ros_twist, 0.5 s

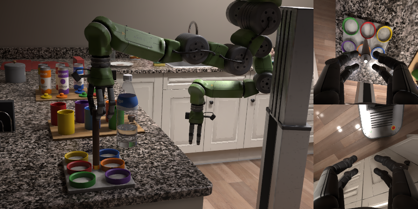R 246 -199 809, 0 0 -100, 12 99 0, 40, tips 18 -28 147, 18 28 146, -18 28 146, -18 -28 146. L 594 422 1112, 0 0 -100, 49 -87 0, 33, tips 18 24 146, 18 -25 146, -18 -24 146, -18 24 146. Base. Camera 388 1614 1471, 3 -96 -26, -100 -3 3

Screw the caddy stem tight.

right_twist: {linear: {x: 0.000, y: 0.000, z: 0.000}, angular: {x: 0.00, y: 0.00, z: 0.00}}
right_gripper: {position: 0.040}
right_thumb: {thumb_x: 0.000, thumb_y: 0.000, thumb_z: 0.000}
right_index: {index_x: 0.000, index_y: 0.000, index_z: 0.000}
right_middle: {middle_x: 0.000, middle_y: 0.000, middle_z: 0.000}
right_ring: {ring_x: 0.000, ring_y: 0.000, ring_z: 0.000}
left_twist: {linear: {x: -0.002, y: 0.004, z: 0.000}, angular: {x: 0.00, y: 0.01, z: -0.21}}
left_gripper: {position: 0.018}
left_thumb: {thumb_x: 0.000, thumb_y: -0.011, thumb_z: 0.001}
left_index: {index_x: 0.000, index_y: 0.010, index_z: 0.000}
left_middle: {middle_x: 0.000, middle_y: 0.015, middle_z: 0.000}
left_ring: {ring_x: 0.000, ring_y: -0.016, ring_z: 0.000}
cmd_vel: {linear: {x: 0.000, y: 0.000}, angular: {z: 0.000}}
